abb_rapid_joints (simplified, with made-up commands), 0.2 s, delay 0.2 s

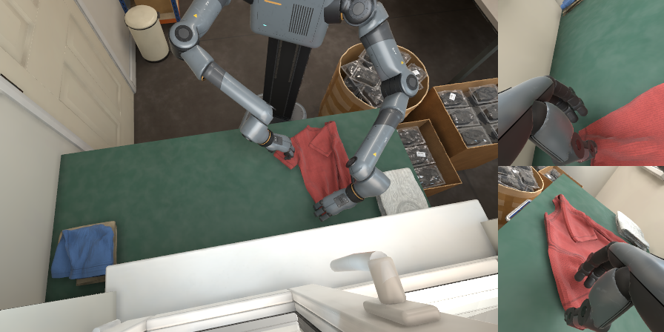R joints 77 30 -89 91 110 -41 -47, 474 111 40, -1 2 -100, -30 95 2, 41, tips 17 18 123, 26 76 125, 6 76 125, -15 76 121. L joints 31 55 -30 80 81 -56 -33, 640 339 42, 0 0 -100, -73 69 0, 38, tips 17 -20 123, 26 -74 125, 6 -74 124, -15 -74 121. Torso joints 644. Base. Camera 940 134 974, -36 -11 -93, -33 94 1
T_ROB_R: MoveAbsJ [76.9,30.4,-88.7,90.8,110.1,-41.3,-47.2], v10, fine, tool0;
T_ROB_R: g_MoveTo 41.3;
T_ROB_R: Set_thumb [16.7,17.9,123.5];
T_ROB_R: Set_index [26.1,75.6,124.8];
T_ROB_R: Set_middle [5.6,75.9,125.0];
T_ROB_R: Set_ring [-15.2,75.8,121.5];
T_ROB_L: MoveAbsJ [30.9,55.1,-29.6,79.7,81.2,-56.5,-33.3], v10, fine, tool0;
T_ROB_L: g_MoveTo 38.1;
T_ROB_L: Set_thumb [17.2,-19.6,123.4];
T_ROB_L: Set_index [26.0,-74.1,124.6];
T_ROB_L: Set_middle [5.6,-74.4,124.3];
T_ROB_L: Set_ring [-15.0,-74.0,120.8];
Set_torso [644.4];
Set_base [0.0,0.0,0.0];

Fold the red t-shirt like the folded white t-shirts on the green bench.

T_ROB_R: MoveAbsJ [75.4,29.0,-87.8,87.7,111.0,-43.4,-51.2], v80, fine, tool0;
T_ROB_R: g_MoveTo 41.6;
T_ROB_R: Set_thumb [16.8,17.7,123.5];
T_ROB_R: Set_index [25.9,75.6,124.8];
T_ROB_R: Set_ring [-14.9,76.0,121.4];
T_ROB_L: MoveAbsJ [31.6,54.1,-29.7,77.4,83.2,-57.6,-38.2], v50, fine, tool0;
T_ROB_L: g_MoveTo 38.3;
T_ROB_L: Set_thumb [17.3,-19.3,123.5];
T_ROB_L: Set_index [25.9,-74.2,124.6];
T_ROB_L: Set_middle [5.6,-73.8,124.4];
T_ROB_L: Set_ring [-14.9,-74.1,120.8];
